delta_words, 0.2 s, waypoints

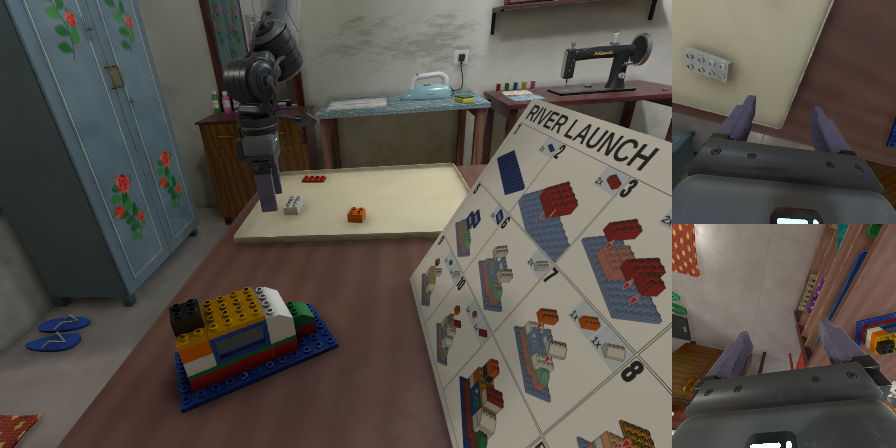R -483 139 383, 0 100 0, 94 0 35, 94. L -146 258 658, 0 100 0, 4 0 -100, 75. Base. Camera 351, -4 45 89, 100 9 0

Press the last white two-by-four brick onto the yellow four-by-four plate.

R right 0 tipaway 0 L right 6 down 13 away 53 cw 3 B500500500
